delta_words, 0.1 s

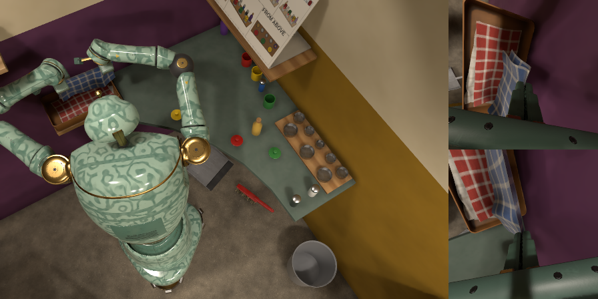R -454 1260 933, -24 89 40, -46 -47 75, 2. L -608 1258 842, -24 88 40, -46 -47 75, 2. Base. Camera 1451, 3 91 41, 100 -3 0

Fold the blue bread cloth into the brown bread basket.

R left 24 down 7 tipaway 3 cw 1 tipleft 2 close 1 L left 27 down 7 away 1 tipaway 3 cw 1 tipleft 2 close 2 B500500500
